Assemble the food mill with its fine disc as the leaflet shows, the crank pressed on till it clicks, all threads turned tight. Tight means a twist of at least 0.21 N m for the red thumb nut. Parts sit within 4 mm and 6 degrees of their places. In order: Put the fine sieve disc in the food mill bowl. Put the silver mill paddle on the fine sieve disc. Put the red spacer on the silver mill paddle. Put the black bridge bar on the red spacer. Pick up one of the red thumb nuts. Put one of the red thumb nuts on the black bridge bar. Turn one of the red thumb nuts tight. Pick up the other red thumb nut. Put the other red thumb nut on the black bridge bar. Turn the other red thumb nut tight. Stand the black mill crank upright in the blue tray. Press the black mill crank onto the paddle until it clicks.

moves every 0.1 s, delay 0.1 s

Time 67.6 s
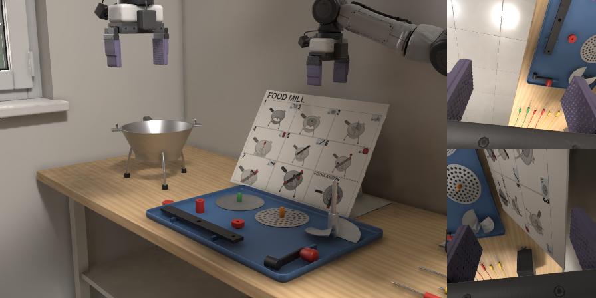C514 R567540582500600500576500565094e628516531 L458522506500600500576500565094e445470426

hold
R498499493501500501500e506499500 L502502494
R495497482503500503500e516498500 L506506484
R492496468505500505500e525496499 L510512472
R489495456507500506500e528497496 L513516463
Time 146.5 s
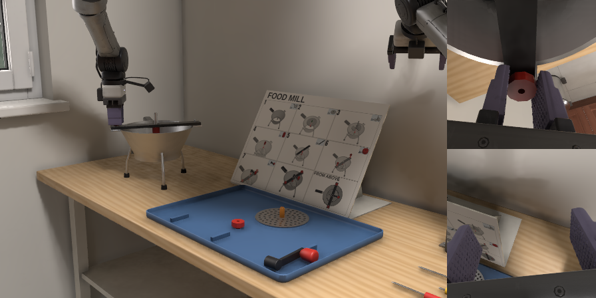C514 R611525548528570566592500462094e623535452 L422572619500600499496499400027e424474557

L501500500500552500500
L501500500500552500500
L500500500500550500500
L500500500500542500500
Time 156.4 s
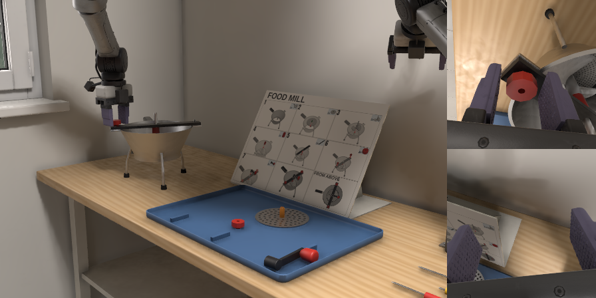C514 R611525548528570566592500462094e623535452 L422572619500600500563500578042e425472558

L500500500500459500500
L500500500500470500500
L500500499500484500500
L500500500500494500500
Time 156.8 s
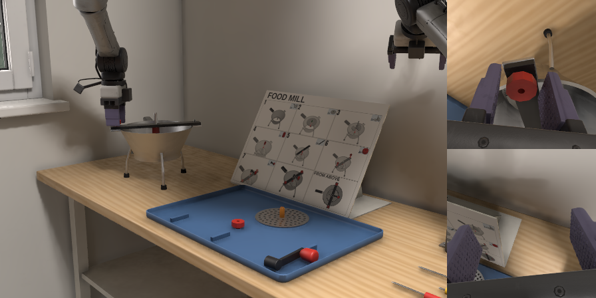C514 R611525548528570566592500462094e623535452 L422572619500600500507500600042e425472558

hold
L501500500500500500474
hold
L500500500
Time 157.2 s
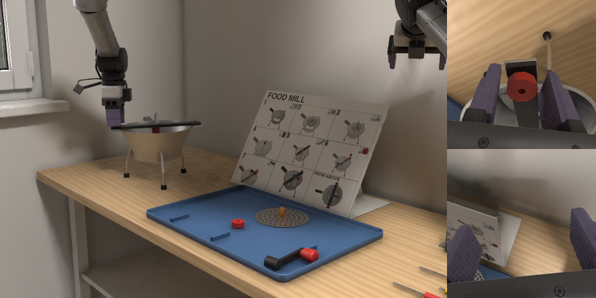C514 R611525548528570566592500462094e623535452 L422572619500600500502500600042e425472558

hold
hold
hold
L500500500500504500500
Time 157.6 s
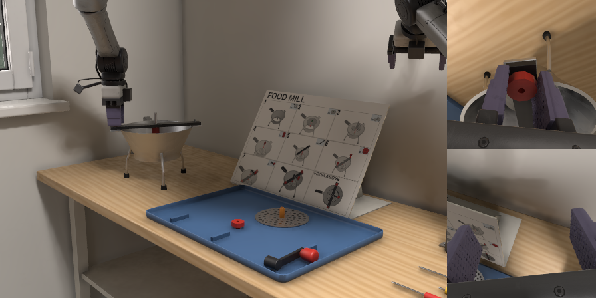C514 R611525548528570566592500462094e623535452 L422572619500600500502500600028e425472558

L500500500500521500500
L500500500500540500500
L500500500500550500500
L500500500500552500500
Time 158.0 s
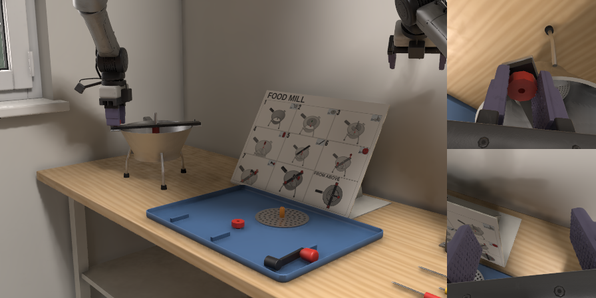C514 R611525548528570566592500462094e623535452 L422572619500600500531500595027e425472558

L500500500500552500500
L500500500500552500500e500499501
L500500500500552500500
L500500500500552500500
